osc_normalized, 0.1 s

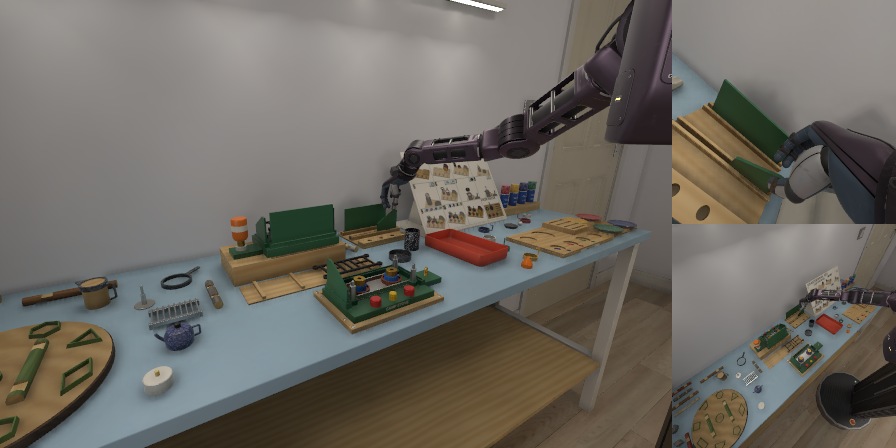R 604 -407 98, 0 0 -100, 89 -46 0, 20, tips 12 23 104, 20 55 105, 5 56 105, -8 34 55, -18 33 50. Base. Camera 182 565 355, 52 -80 -29, -84 -55 -1

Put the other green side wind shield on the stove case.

[0.001, -0.001, -0.037, 0.000, 0.000, 0.000, 0.50, 0.000, 0.000, 0.000, 0.000, 0.000, 0.000, 0.000, 0.000, 0.000, 0.000, 0.000, 0.000, 0.000, 0.000, 0.000, 0.000, 0.000, 0.000]
